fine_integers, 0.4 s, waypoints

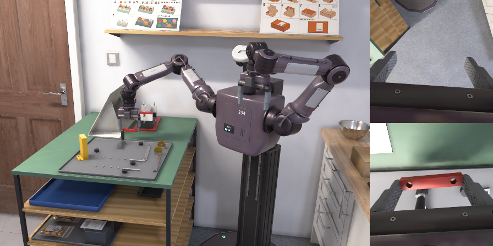R 279 -617 75, 0 0 -100, -62 78 0, 95. L 259 165 384, 0 0 -100, 0 100 0, 110. Base. Camera 1447 940 779, -68 -66 -33, -70 72 2
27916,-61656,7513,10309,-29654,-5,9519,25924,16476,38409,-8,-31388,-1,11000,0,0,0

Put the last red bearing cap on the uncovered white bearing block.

16948,-70184,15706,10431,-29624,-76,8528,25900,16448,38422,-9,-31400,-13,11000,-3,-1,-3
